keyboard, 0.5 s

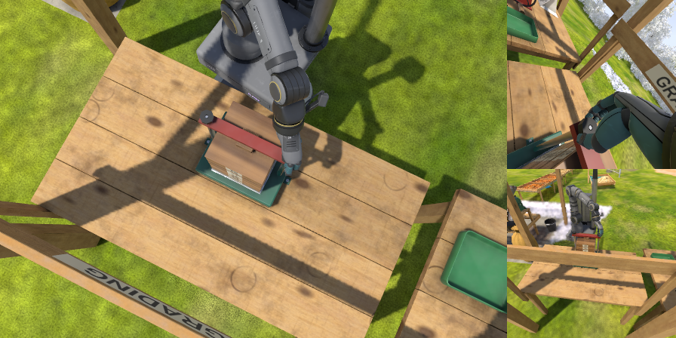R 98 926 167, 0 100 1, 7 1 -100, 24, tips 12 20 104, 18 56 105, 3 58 105. Base. Camera 1276, 1 99 15, 100 -1 0

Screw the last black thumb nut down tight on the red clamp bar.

> a1 r1 s2 e46 x16 index 0 1 1
